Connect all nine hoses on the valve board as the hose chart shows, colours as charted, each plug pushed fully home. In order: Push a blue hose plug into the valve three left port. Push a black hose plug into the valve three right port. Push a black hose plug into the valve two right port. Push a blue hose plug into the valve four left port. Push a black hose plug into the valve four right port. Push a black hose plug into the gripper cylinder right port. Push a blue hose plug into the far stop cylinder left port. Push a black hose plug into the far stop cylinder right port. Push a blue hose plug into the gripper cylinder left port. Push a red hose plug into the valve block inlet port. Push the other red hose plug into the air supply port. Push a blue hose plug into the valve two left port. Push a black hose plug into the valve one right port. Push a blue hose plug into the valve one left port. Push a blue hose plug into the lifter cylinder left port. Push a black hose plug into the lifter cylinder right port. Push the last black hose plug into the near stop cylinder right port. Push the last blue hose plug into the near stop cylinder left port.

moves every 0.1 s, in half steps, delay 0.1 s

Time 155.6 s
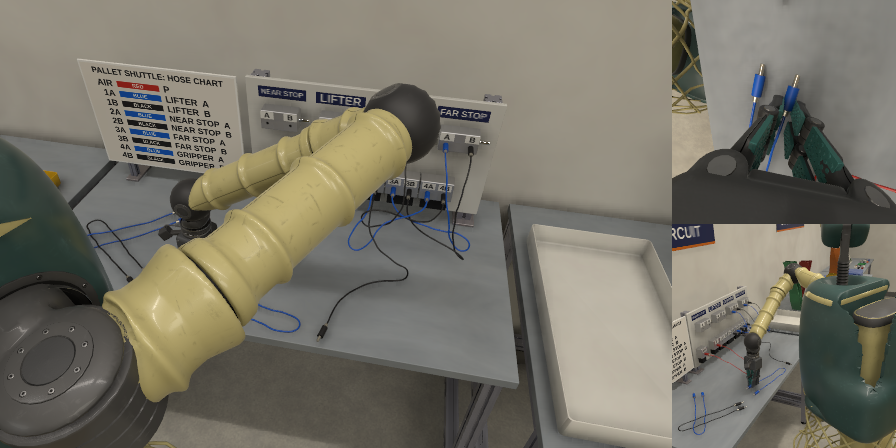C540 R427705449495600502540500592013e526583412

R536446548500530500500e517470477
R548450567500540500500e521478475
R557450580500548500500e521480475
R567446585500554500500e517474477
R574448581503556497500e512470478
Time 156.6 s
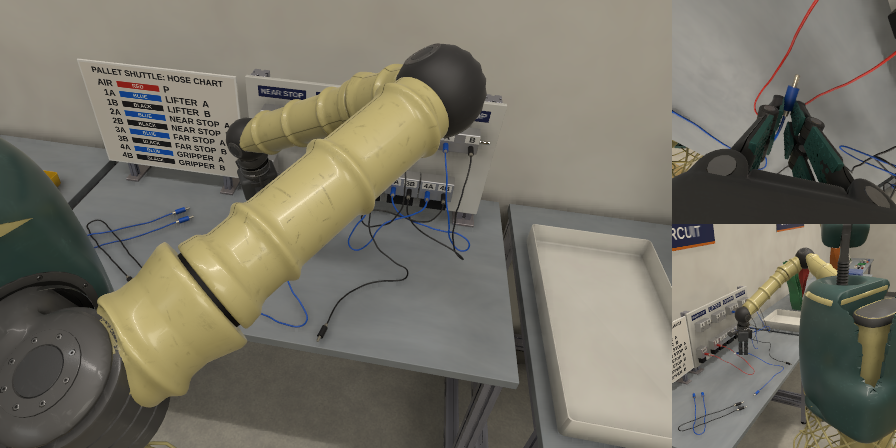C540 R470684472520597512594478526013e534563397

R622508500507540461500e478472509
R621508522505538461500e471486524
R614508539502534463500e466500534
R601506545500528467500e466512540
R582504545498522474500e469514537
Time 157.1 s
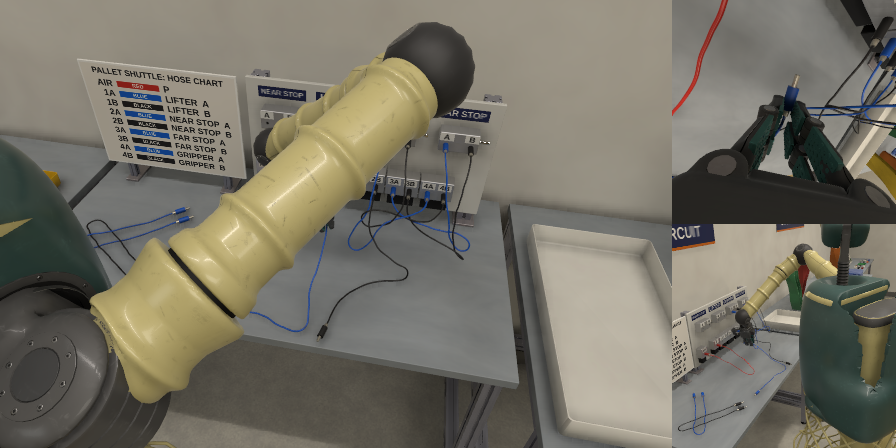C540 R502686479553585503585447493013e528561402

R562504544498516480500e472516534
R545502546501510486500e475520531
R528502551500504492500e478520529
R516502556e479522527
R509502554e481520523
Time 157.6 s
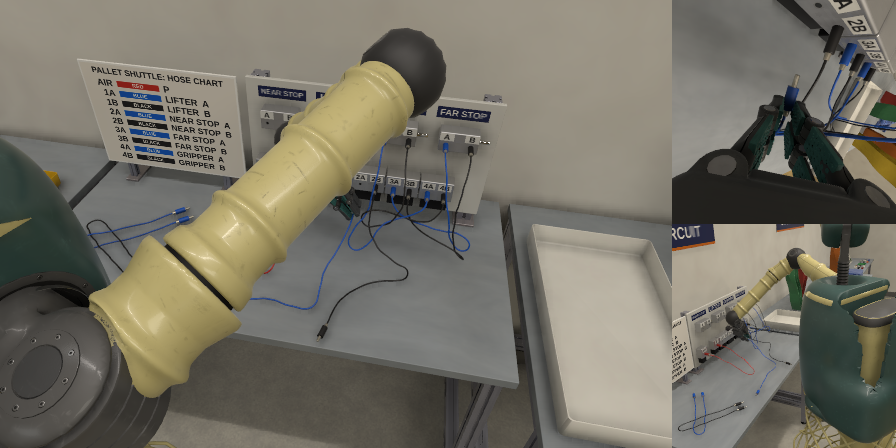C540 R513686492561579497578439486013e522566410

R507500546e485518519
R504500529e492516512
Re497506506
hold
R499498499500500500500
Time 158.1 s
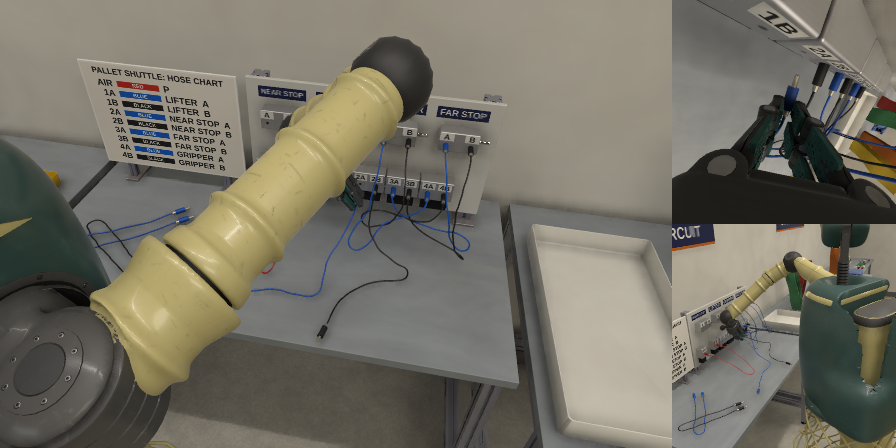C540 R514686499562579497578439487013e520569412

hold
hold
hold
R499500501
hold
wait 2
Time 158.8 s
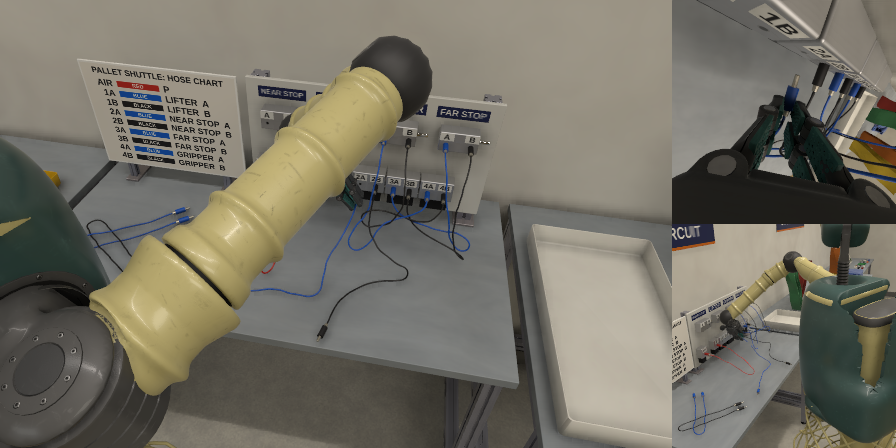C540 R514686499562579497578439487013e520569413

R500500508
R501500518499502499500
R499500523497502500500
R500500521
R502500517
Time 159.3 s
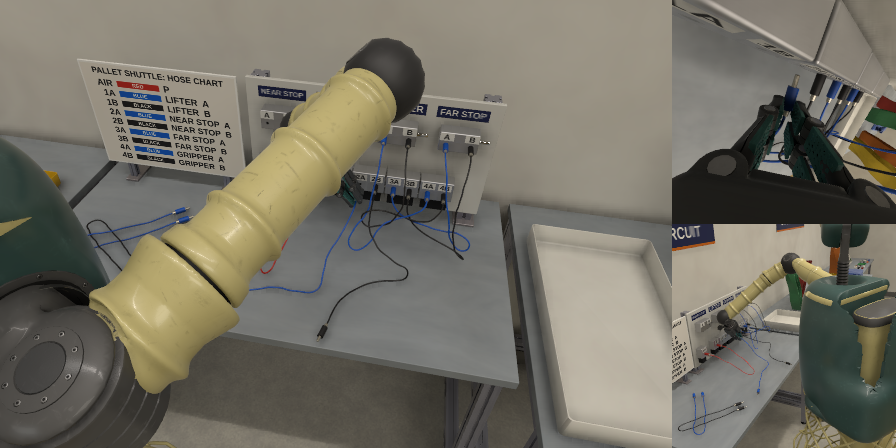C540 R514686503561579495578439487013e517571415

R502500514
R501500516
R501500516
hold
R501502507
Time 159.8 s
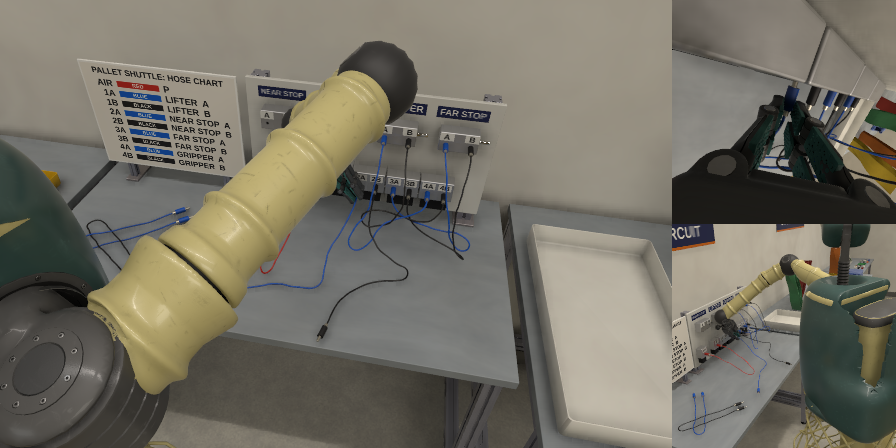C540 R515686507562579495577438486013e515572417

hold
hold
hold
R501502507
R502502514e497510506
R502502520e497514506
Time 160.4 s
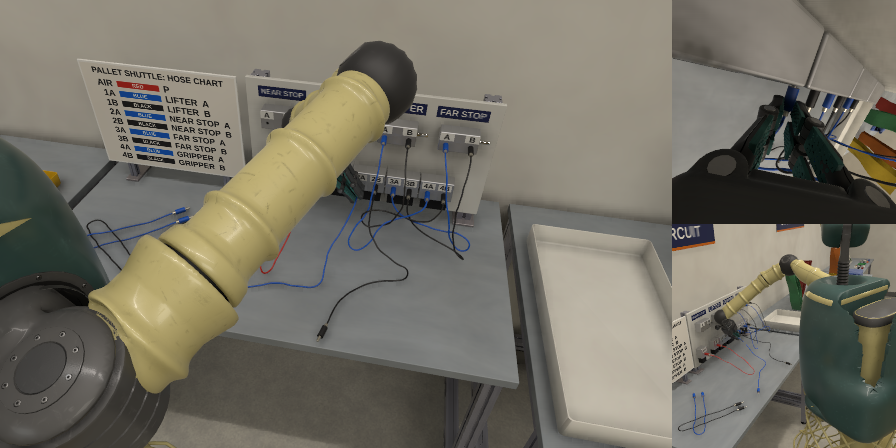C540 R515686507562579495577438486013e515573417

R503502521e497512506
R504502516
R502502511
R501502504
R499500496
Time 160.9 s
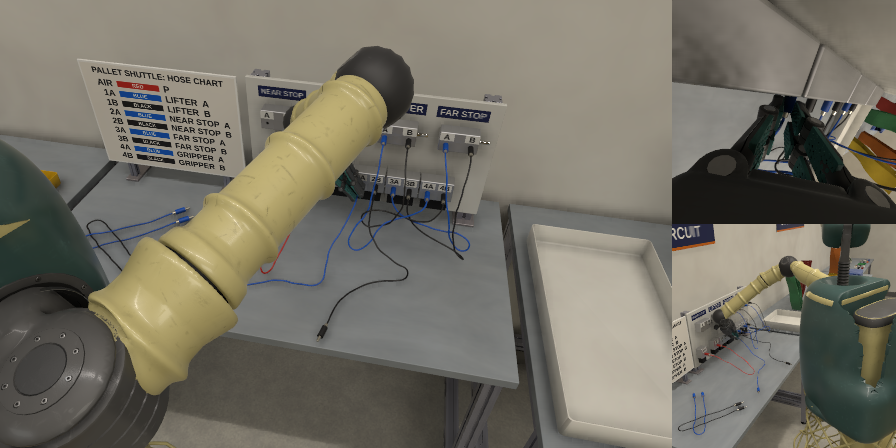C540 R515686509561579494578438486013e515574418

hold
R497500497
hold
hold
R497500497500500500515
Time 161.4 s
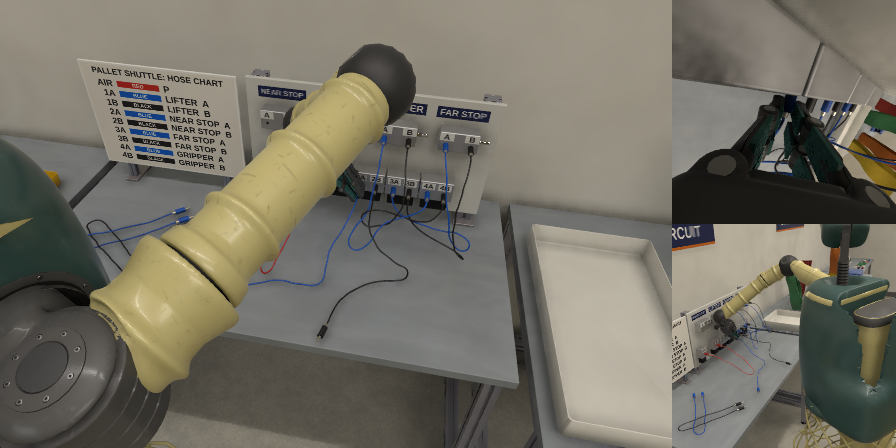C540 R515686508562579496578438486013e515573417

hold
hold
hold
R495494494
R486486485
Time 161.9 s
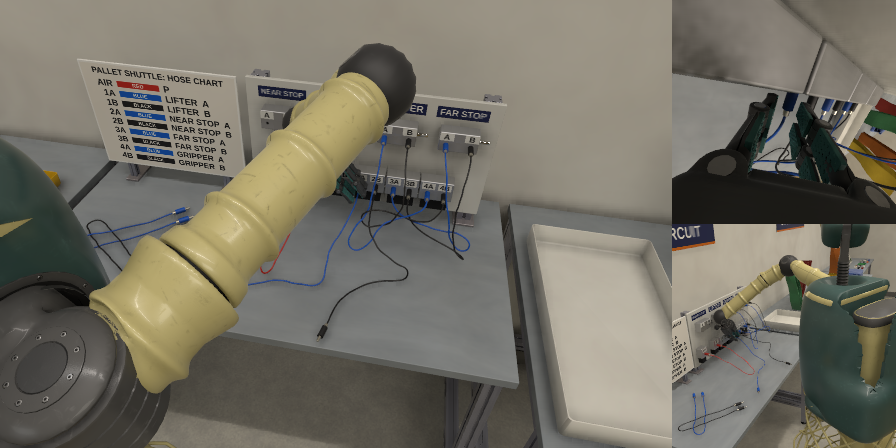C540 R515686508562579496578438486028e515573417

R477476475e506478489
R467468467e506466483
R456468461499490501500e508460479
R442476458498474504500
R431488457500456508500
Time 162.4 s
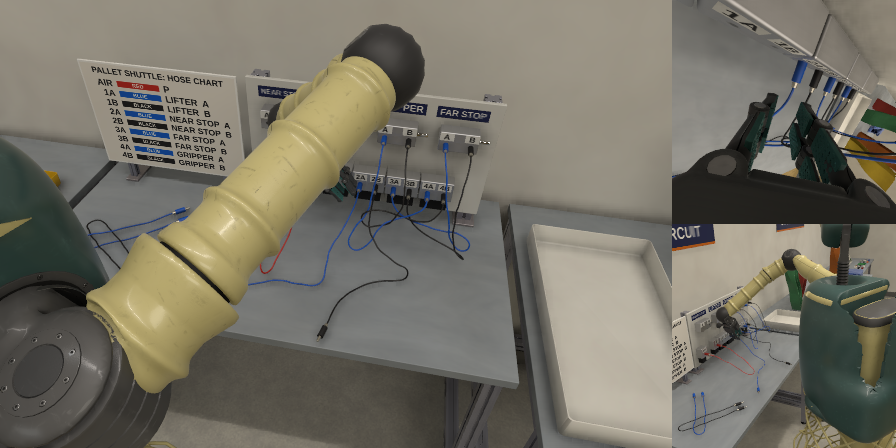C540 R504679498561579501579439494028e517563412

R425498457500442511500e524458461
R421506456497432511500e533472459
R420510457497430511500e533480462
R418508458495430513500e531482463
R417508457494430511500e528488466
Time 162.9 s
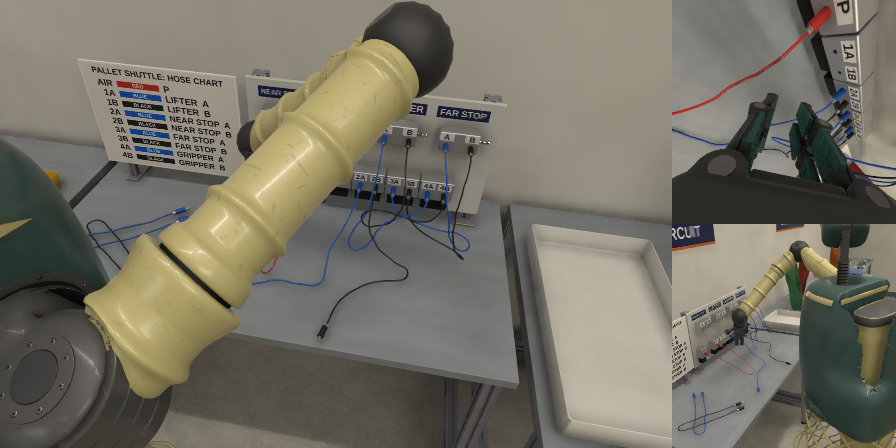C540 R483680487542585532573448544028e524554402

R418508455493430510500e527492470
R420510454491430508500e522492474
R418508455490428507500e514490479
R418510455490428507500e506490486
R418508458488428505500e493484495
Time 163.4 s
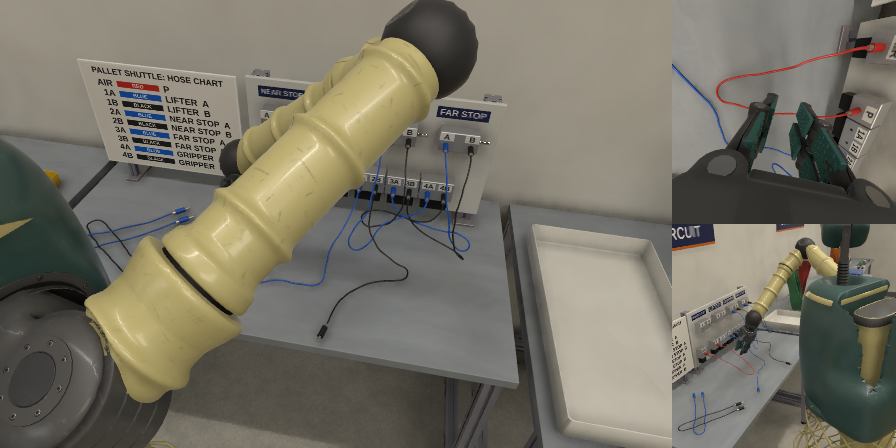C540 R461683474510590542532457584028e528551396

R420508460489428502500
R421510464489430502500
R421508467487430501500e451468523
R423508473489432500500e442468529
R429508476490434498500e431466534
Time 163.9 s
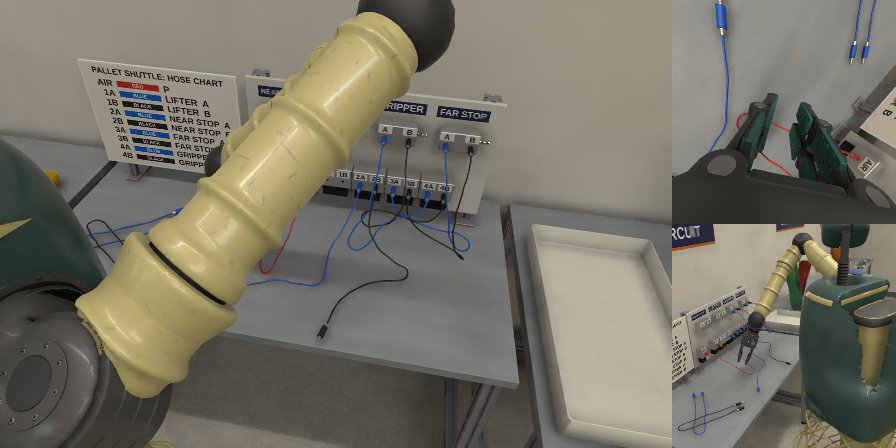C540 R439685464486594530472467590028e517543401

R432508479490436495500
R433506483492438494500
R434508484492436494500e500546530
R434510484493434493500e508562533
R431510484495432491500e495562539
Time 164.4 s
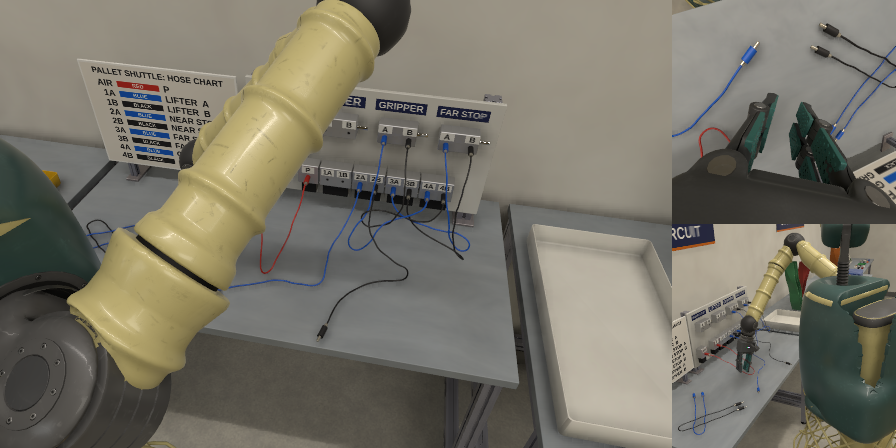C540 R421687459479597510423477559028e509548410

R427508488495430491500
R424508488496430490500
R428510490498430489500e448538547
R430510488499430487500e440534547
R430508488500430489500e434528544
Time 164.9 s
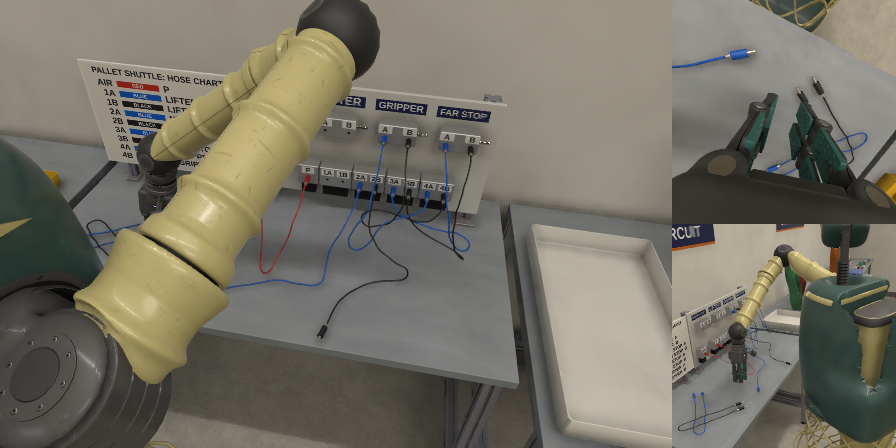C540 R401690455488599494401488499028e498560423

R428508490503430489500e426520541
R428512490505432490500e423518538
R431520490505434490500e419520536
R440536490506442492500e425528534
R454552494506454495500e449552530
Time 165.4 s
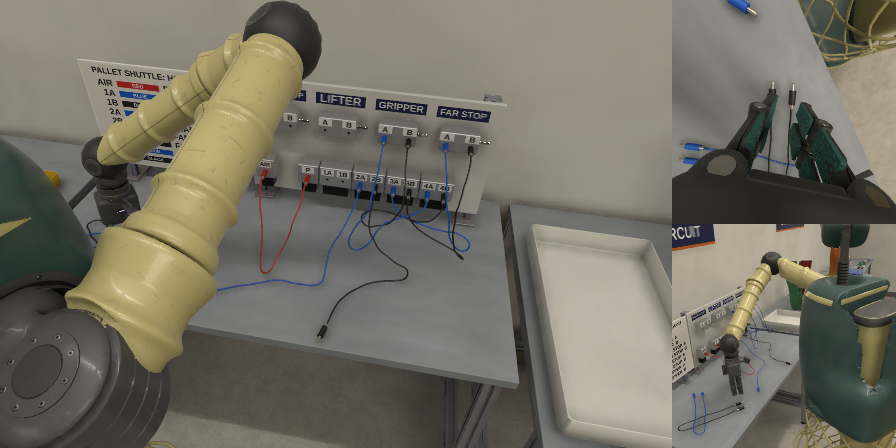C540 R382695453502600494420498440028e477566433

R475550496503474497500e486572523
R490538498501490499500e514572515
R500520500e514542506
Re504514502
hold
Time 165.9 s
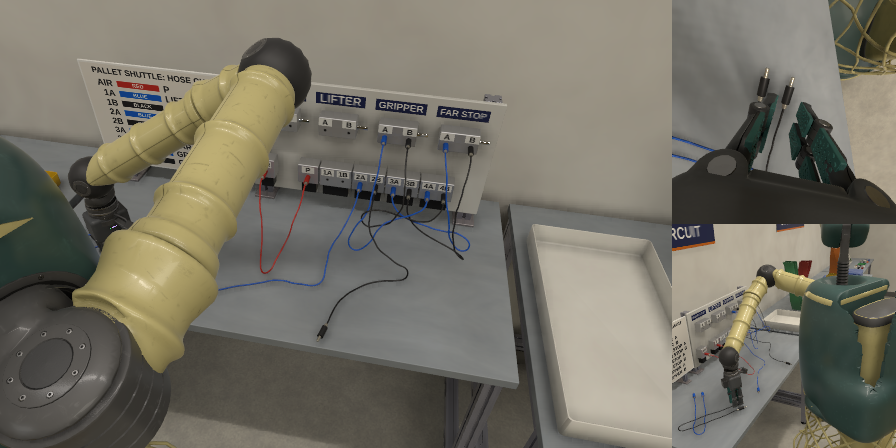C540 R379703452504600496428500430028e477580437

hold
hold
hold
hold
R499512501
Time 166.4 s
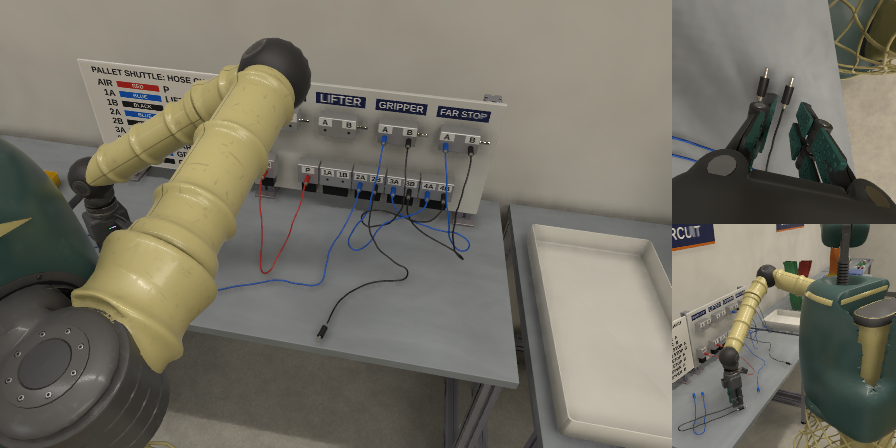C540 R379703452504600496428500430028e476580437

R499524501
R499534501e505542506
R499540501e517570506
R499536501e513556505
R499526501e503526503
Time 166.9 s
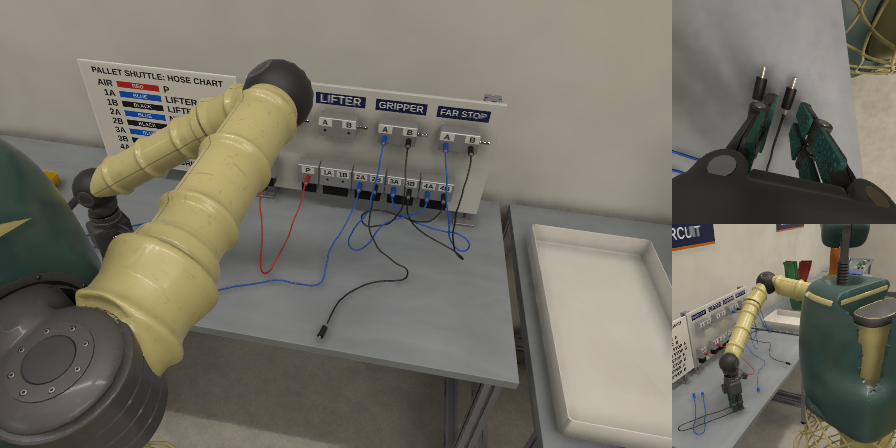C540 R379712453504600496428500430028e478591438

hold
R499504499
hold
R500500500
hold
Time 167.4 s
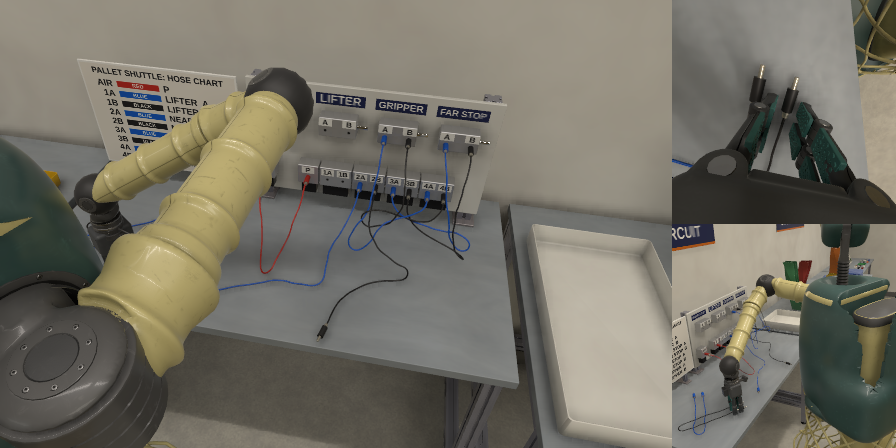C540 R378714453504600496428500430028e477592439

hold
hold
R500500500500500500472
hold
hold
hold
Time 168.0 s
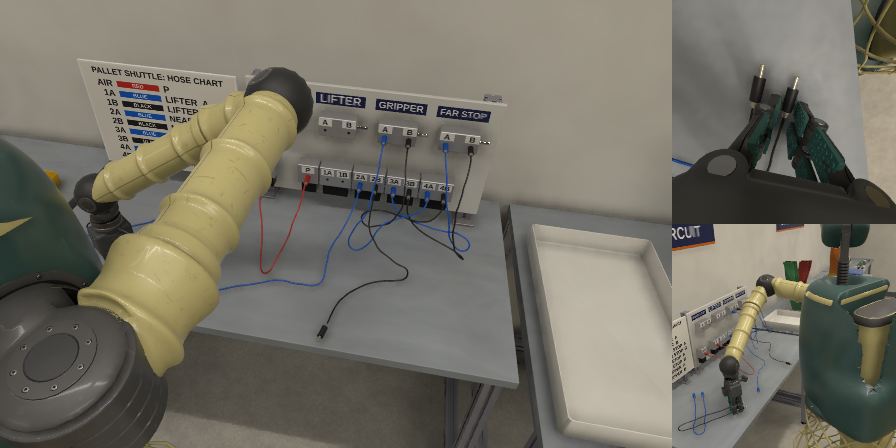C540 R378714453504600496428500430013e477592439

R500496500
R503478500
R508458500500506500500e522474491
R524446502497524503500e545474484
R542446505495544507500e566474475
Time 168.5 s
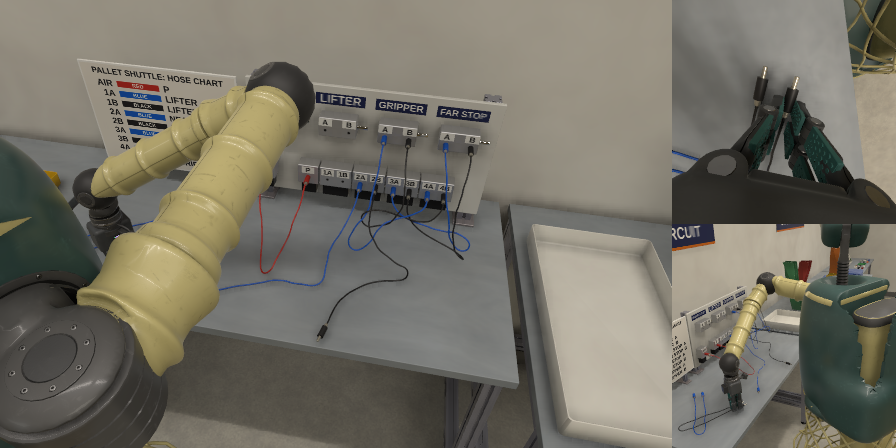C540 R379708453503600496425500433013e482588437

R562462508495562510500e584484467
R573480512494574511500e598494459
R579488512494578514500e598498453
R579490512497580514500e600490446
R579488512499580514500e596488442
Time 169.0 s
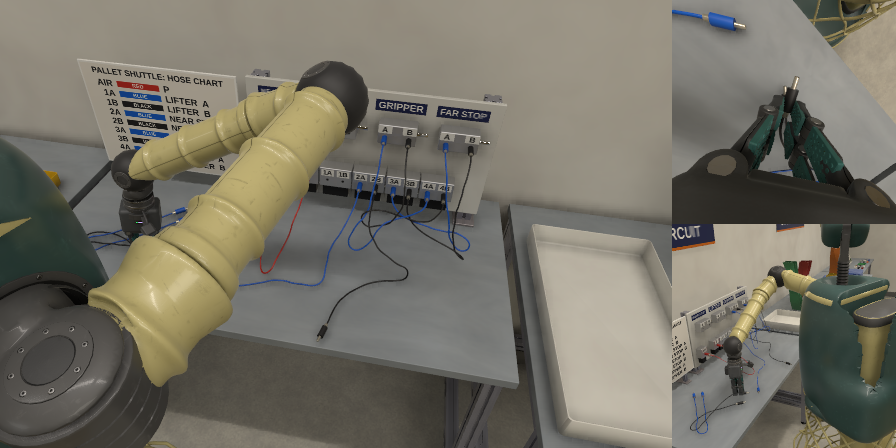C540 R398700456489599494401489492013e508584425

R579488512501580513500e589488440
R579488512502580511500e580484440
R579490512505580512500e572482439
R579488512508580512500e568484438
R579488512508580509500e566494439
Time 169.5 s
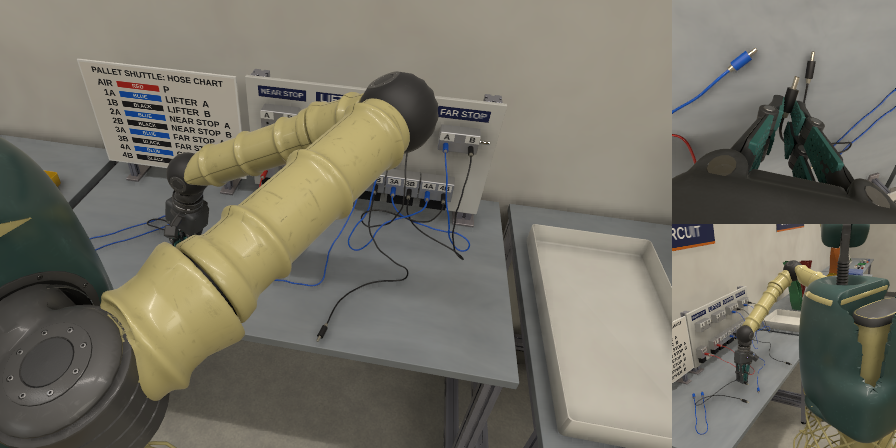C540 R420697459478597511425476562013e530580408

R580488513510580507500e559506443
R580490513511580506500e553516446
R579490512511580503500e547526451
R580490513513580502500e544532457
R581488515513582499500e533530467
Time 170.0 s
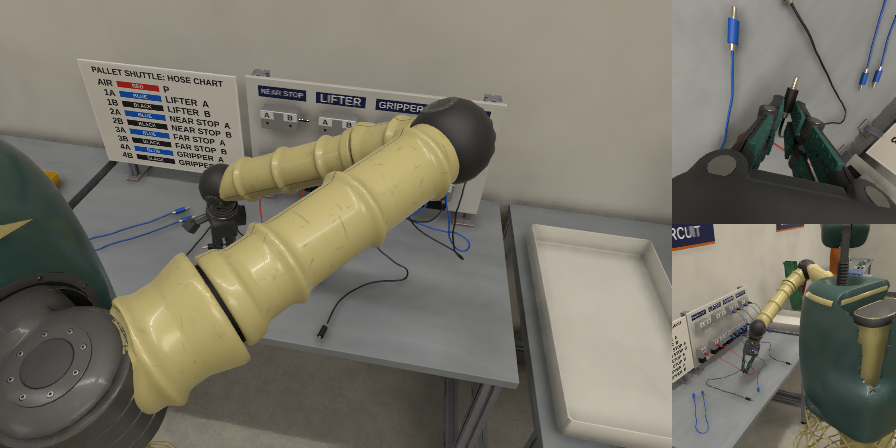C540 R442694463490593534489465593013e545585393

R582490512513582496500e519530480
R582490512513582493500e510526491
R583488513512582492500e503516500
R582490512510582491500e494514511
R580490511509580489500e488512516
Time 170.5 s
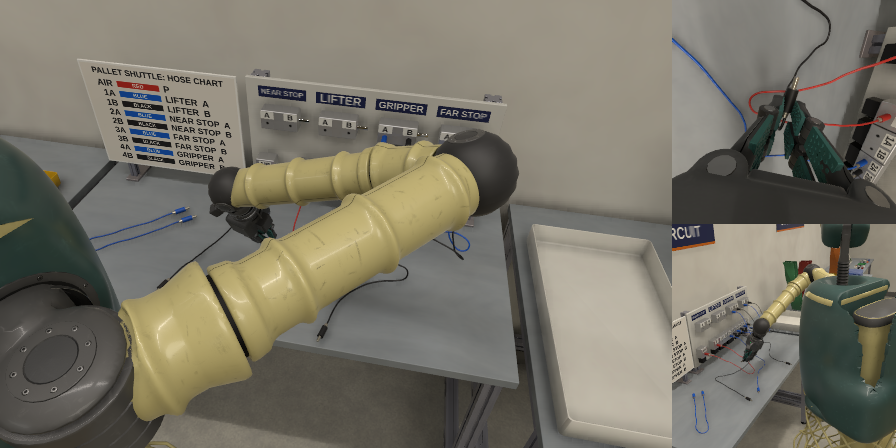C540 R465690466523588541554454570013e548591389

R583488511508582488500e488508519
R582488512505582487500e482510525
R581490518502580487500e478510529
R577492525501574486500e479516530
R568488541499562487500e474514534
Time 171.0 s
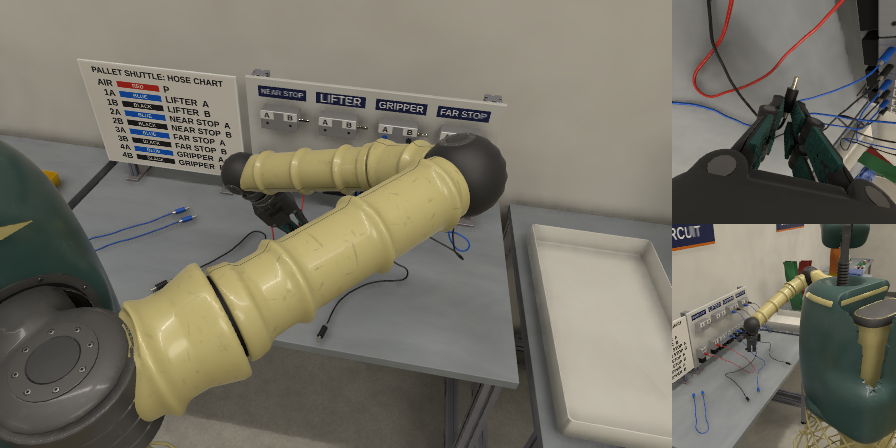C540 R488688470555582515582444513013e545595394

R554492556499548490500e467514541
R539498572499530493500e463516545
R526496585499516496500e460508545
R518498584e460506542
R512498581e465508535
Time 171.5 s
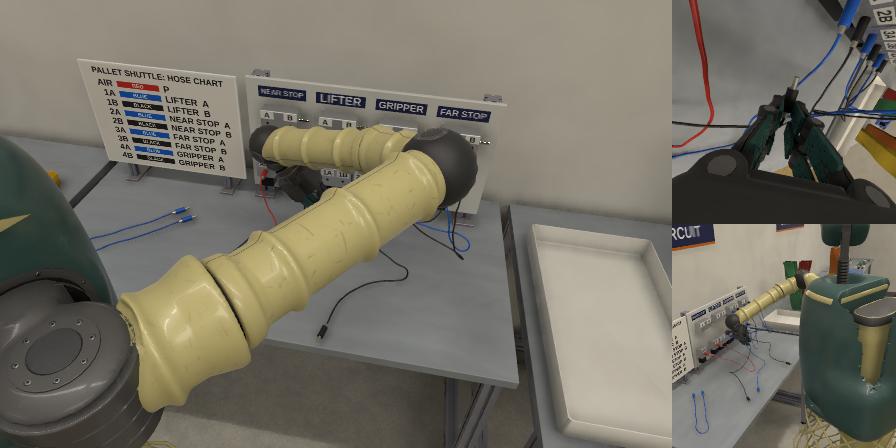C540 R500686488562579495577438486013e536598405

R510496570e467508533
R506500551
R502500528
hold
hold
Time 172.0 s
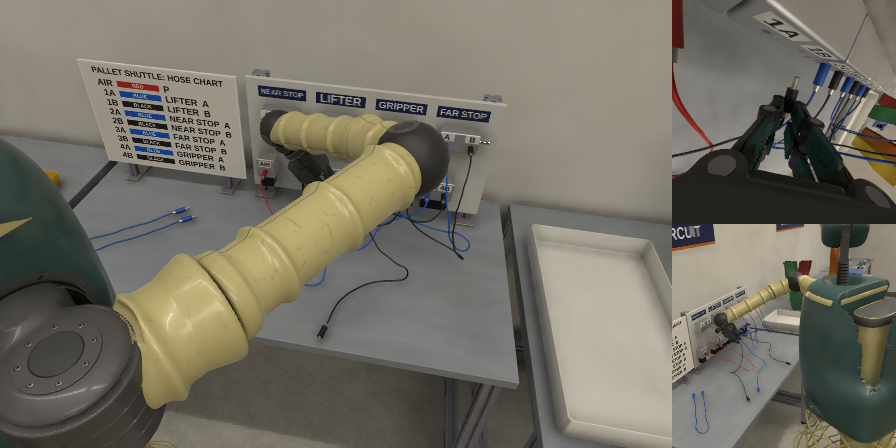C540 R503686501562578495577438486013e530599410

hold
hold
hold
hold
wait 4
R500500508
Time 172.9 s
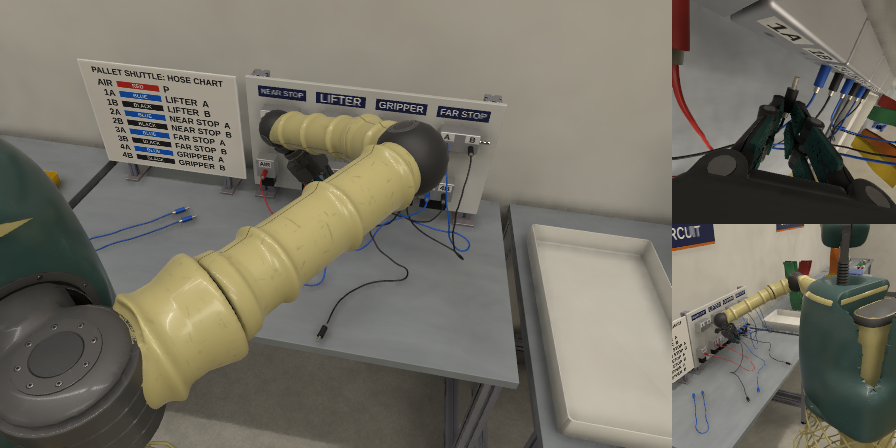C540 R502686501562578495577438487013e530599410

R499500520
R499500523
R500500521500502500500
R502500517
R501500516e493510507
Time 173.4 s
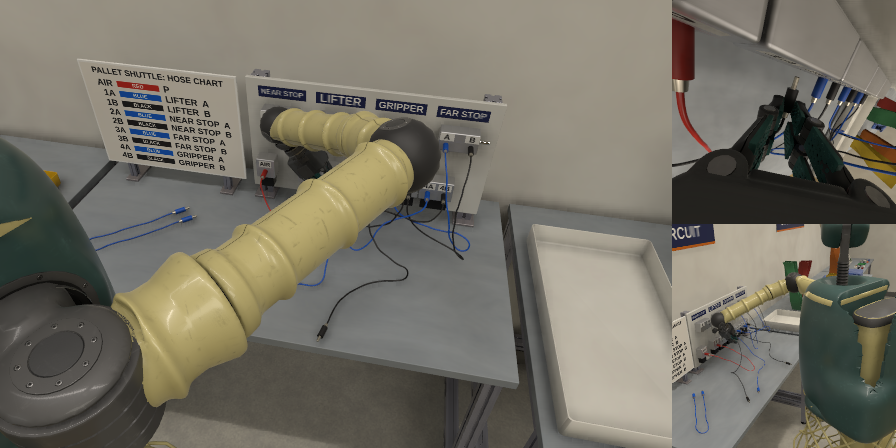C540 R502686506562579494577438486013e527599413

R502500514
R504500513
hold
hold
R500502503500498500500
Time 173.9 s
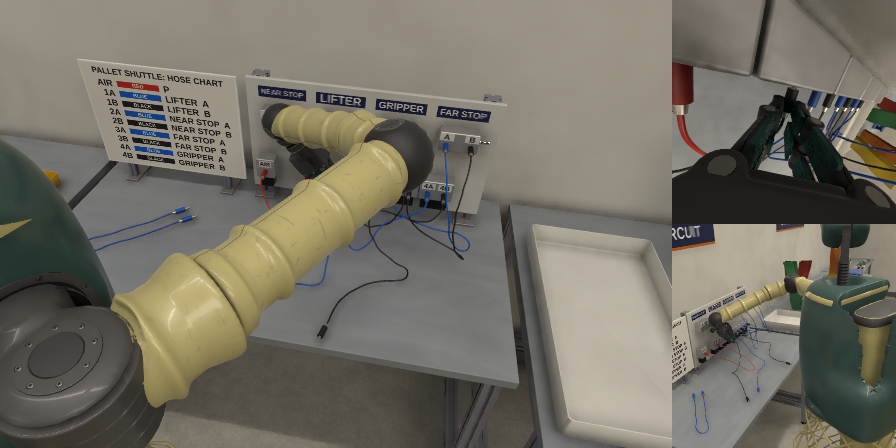C540 R503686509562579494577438486013e526601414

hold
hold
R501502507
R502502514
R503502519
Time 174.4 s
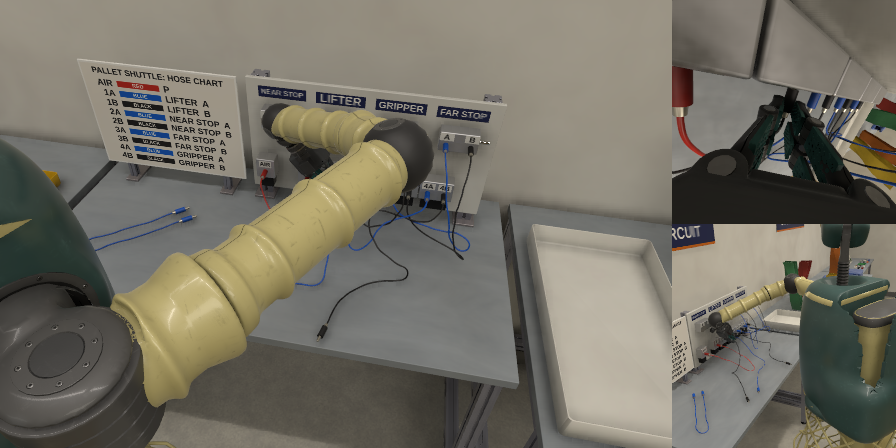C540 R503686510562579494577438486013e525601415

R503502521
hold
hold
R501502504
R500502497
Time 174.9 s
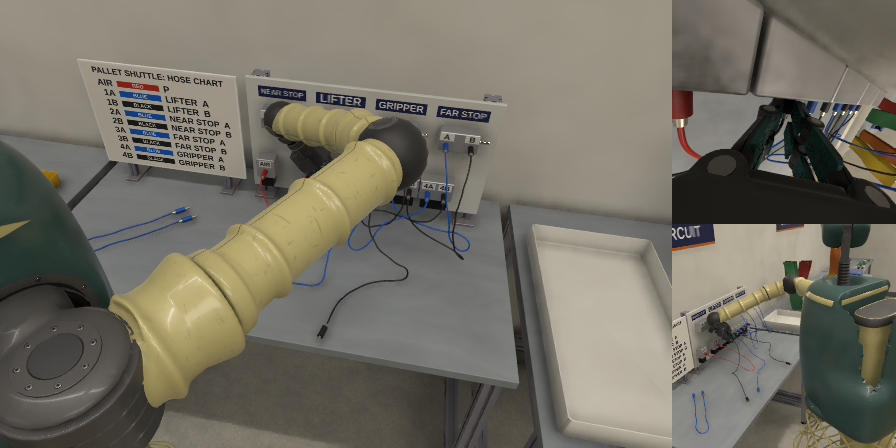C540 R503686511562579493577438486013e524601416

R499502496
hold
R497500497
hold
R497500497499500501515
hold
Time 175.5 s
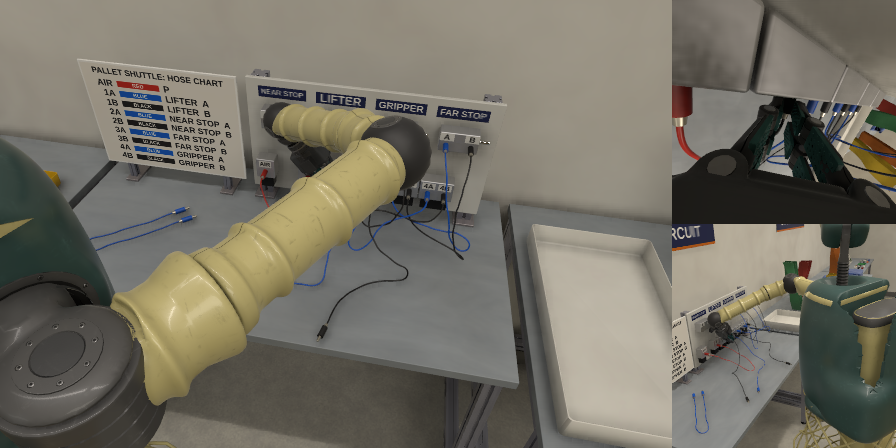C540 R503686511562579495577438486013e525600415

hold
hold
R499498499
R491490490e506498495
R481480479e510490491
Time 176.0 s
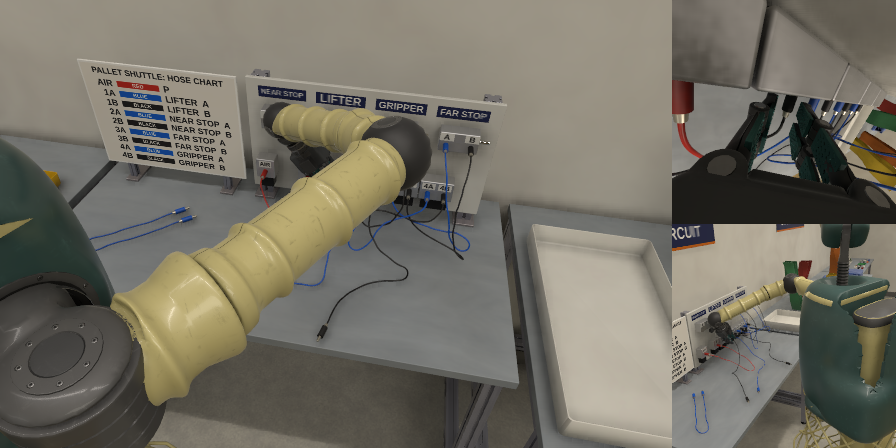C540 R502685510561579495578439487028e525600414

R470470468e512482489
R465464459e513478488
R464470438e515458484
R464480419500502500500e517438477
R446494414500508506500
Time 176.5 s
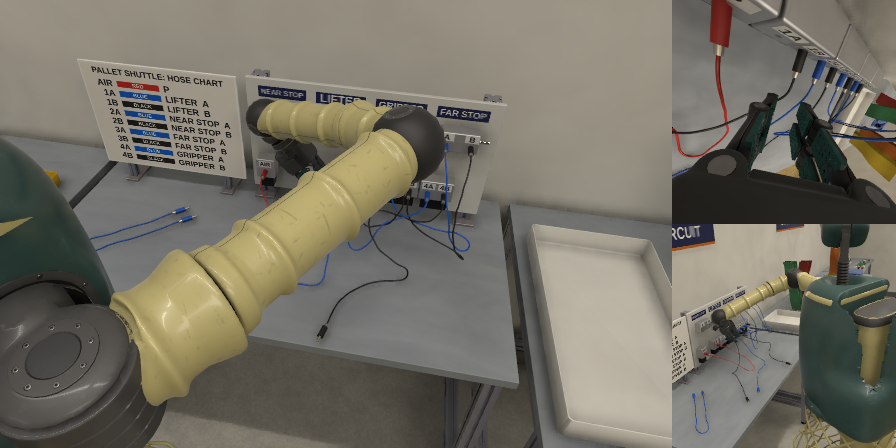C540 R493678495562579495578438486028e529590410

R424504423501516513500e497468497
R398514447503524519500e479486516
R375518471505530523500e472520529
R366520484506532524500e470544533
R366520493507532526500e466546534
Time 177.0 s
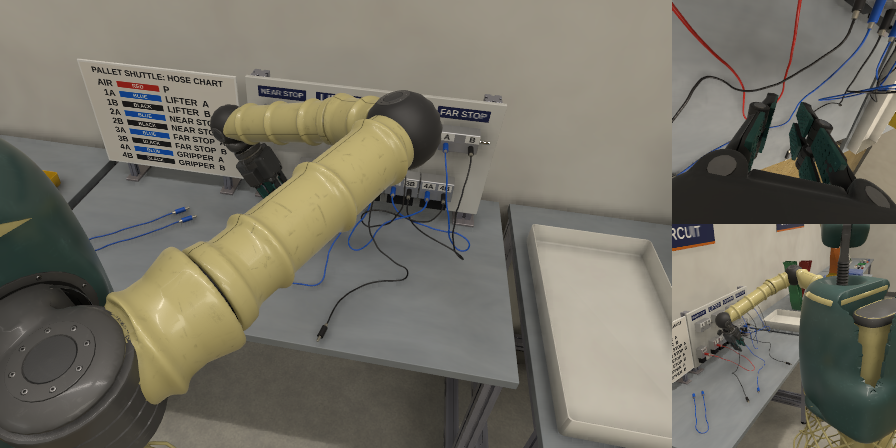C540 R465681482546588488581453466028e525591414

R367520503509532524500e457544536
R365520515512532525500e453544538
R366520528513532523500e450546537
R372520538516532523500
R375520547517532522500e442548537
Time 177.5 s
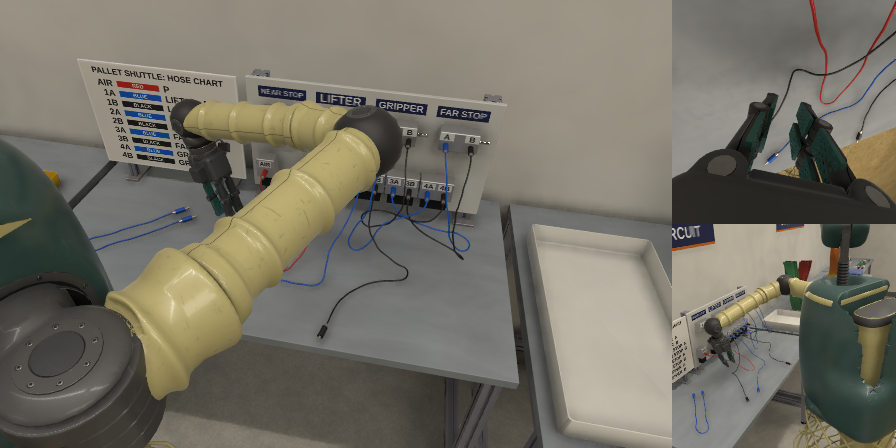C540 R429687487523597488575475439028e511602425

R379518557518532519500
R384524560519530518500e433544534
R396528558519528515500e435548530
R415542546515522513500e442550523
R436554537512516510500e457542515
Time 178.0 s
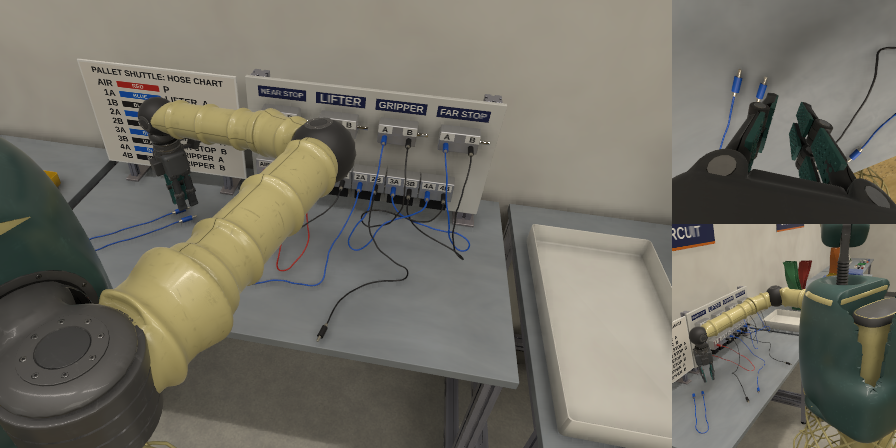C540 R400694502507600499558495419028e493614434

R464554522508510506500e474534507
R484542509506504503500e490526501
R494520503e500514497
hold
R500502500
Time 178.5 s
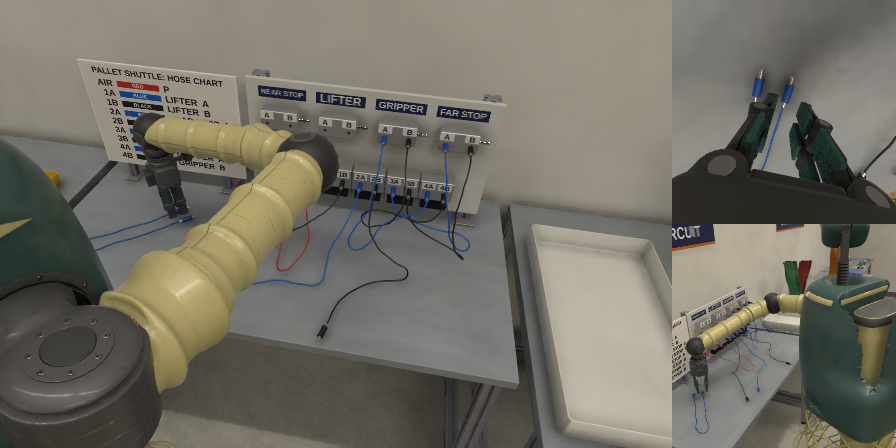C540 R395703505504600503555500416028e489620435

hold
hold
hold
R500512500
R499524499
R499536499500502500500
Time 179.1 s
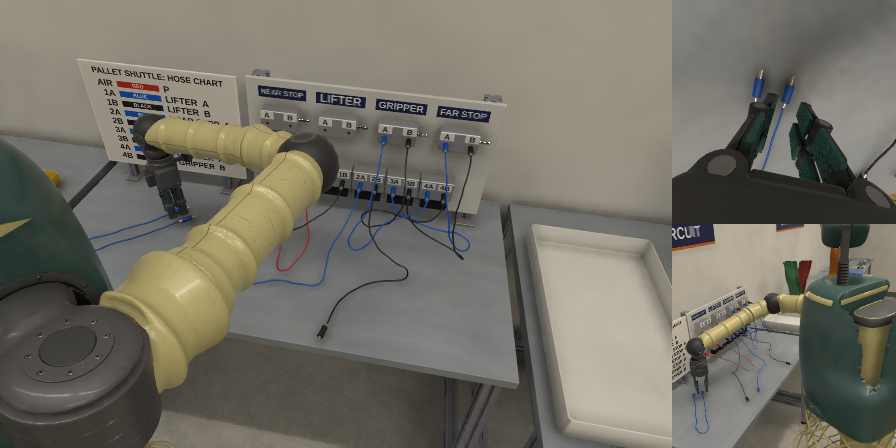C540 R395705505504600503555500416028e489621435

R500538500e496524498
R499534499e497524497
R499526499e496516498
R500514500
hold
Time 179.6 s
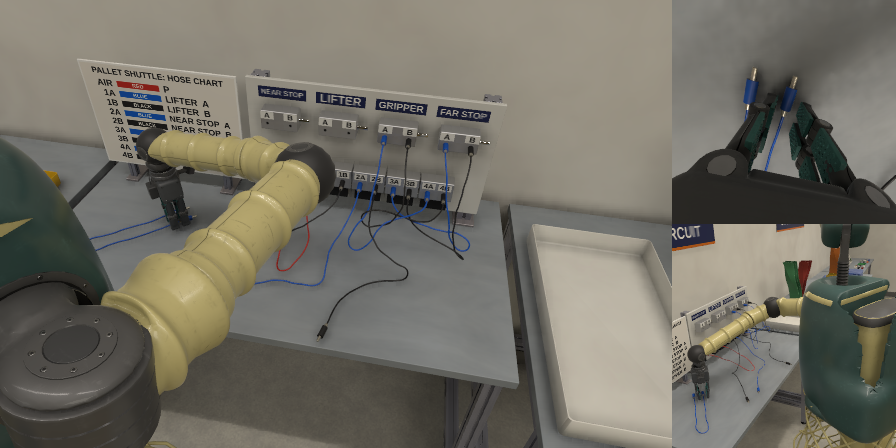C540 R395714505504600503554500416028e488625434

hold
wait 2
R500500500500500500472
hold
hold
R499500499
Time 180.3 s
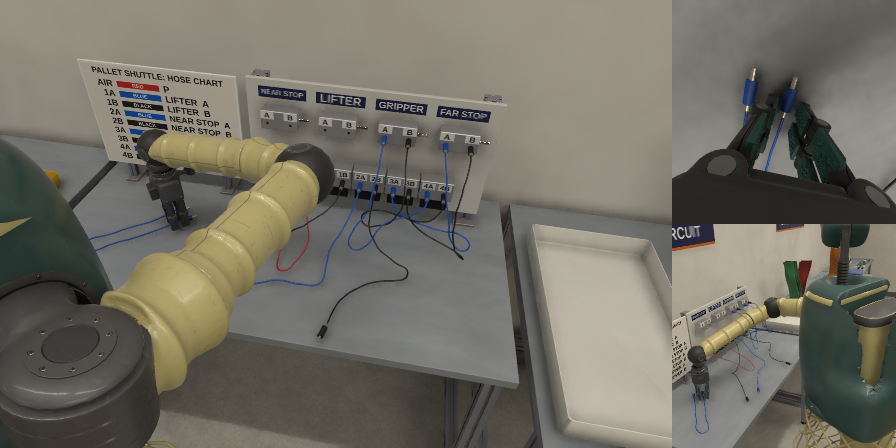C540 R395714505504600503554500416013e488625434

hold
hold
R500490500
R500474500
R501448501e507476502
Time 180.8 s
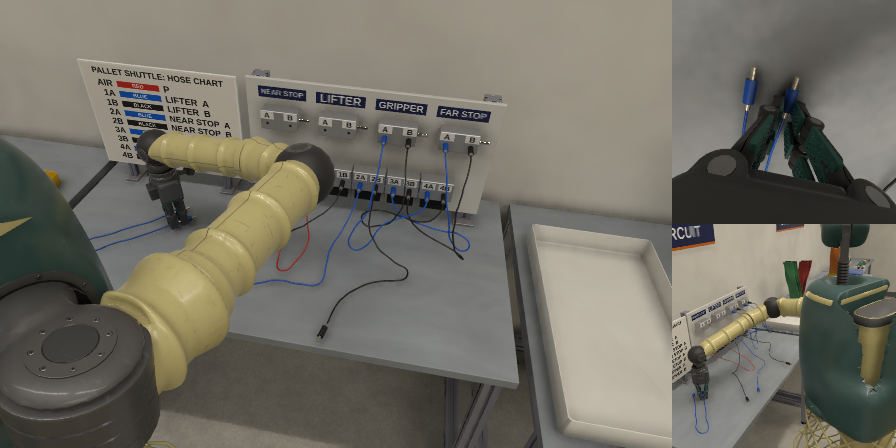C540 R395712504504600503554500416013e488624435

R504424499e516462499
R514410495497496497500e521450497
R529404490493492495500e527440494
R549414482492488494500e534444490
R571434473486482491500
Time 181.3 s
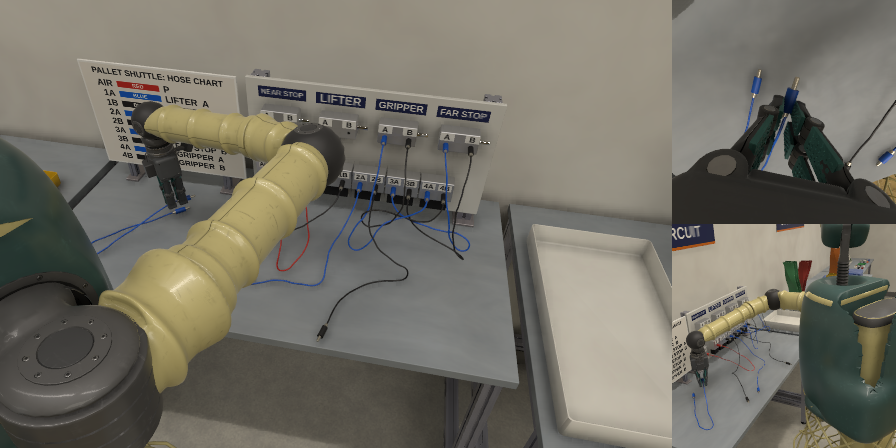C540 R400690503506600501557497418013e495610433

R591458466484476488500e552460477
R607484459482472484500
R615500457481470482500e558474469
R619504456481470479500e555482468
R619506456483470478500e555480466
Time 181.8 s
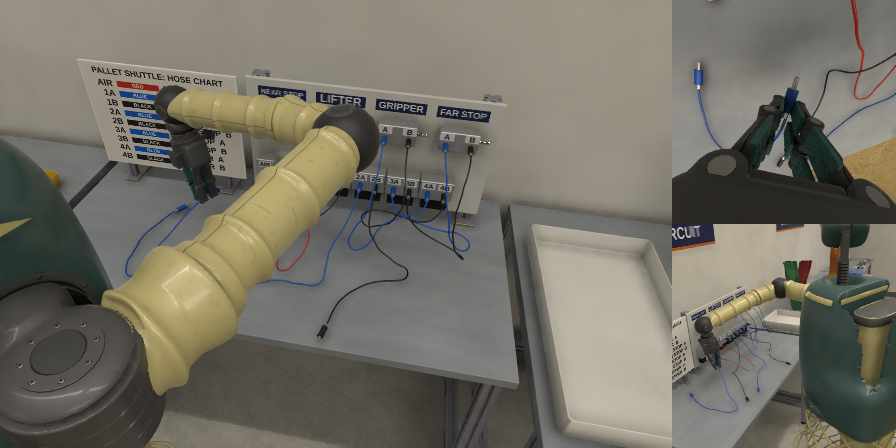C540 R427683492520597490574478436013e511601425

R619506456483468478500e548470467
R618508457485468478500e547466465
R618506457487470477500e550470463
R619504458488470475500e548468461
R616510458491470476500e543464461
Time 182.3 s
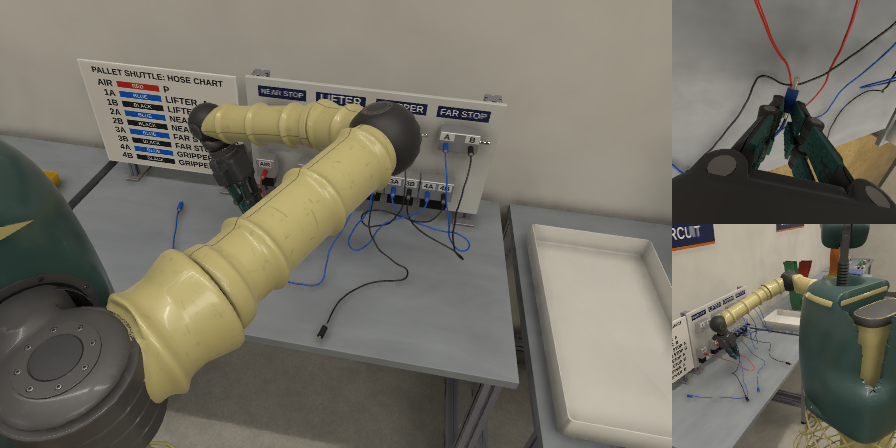C540 R459684481543590487582456463013e525593415

R607508469492472477500e535468465
R594504490492476480500e528476471
R577504513494482484500e512484486
R559504541498488489500e496488501
R541502560499492493500e485500514
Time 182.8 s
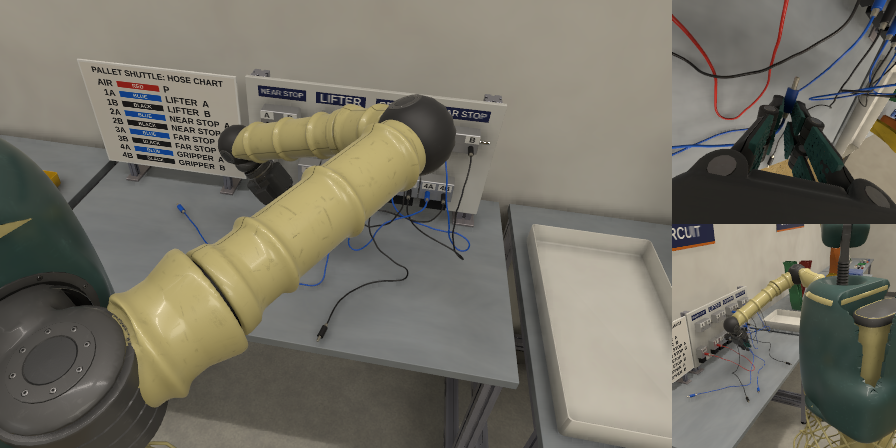C540 R485686478560580493579440484013e530587409

R525500572e478506520
R517500574e472510526
R514500574501498499500e471514527
R511502563e475514523
R508502547e478512520
